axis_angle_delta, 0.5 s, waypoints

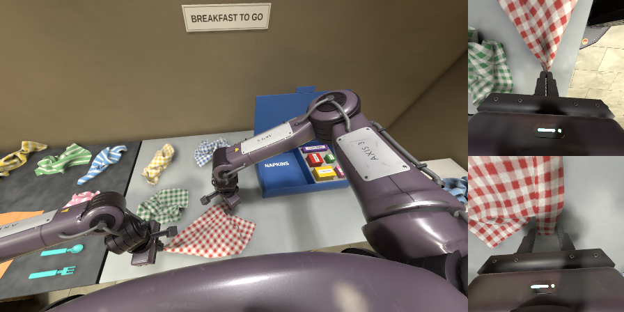R 384 -20 19, -1 0 -100, 86 51 -1, 45. L 249 233 51, 0 -1 -100, -100 1 0, 2. Base. Head -8 52. Camera 130 -8 672, 61 -9 -79, -14 -99 0

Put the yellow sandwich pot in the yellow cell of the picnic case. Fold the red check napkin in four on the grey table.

right position: 0.0 0.0 -0.9; rotation: 0.20 -0.64 0.75 0.2
left position: 0.0 0.0 0.0; gripper: 0.0
base: 0.0 0.0 0.0
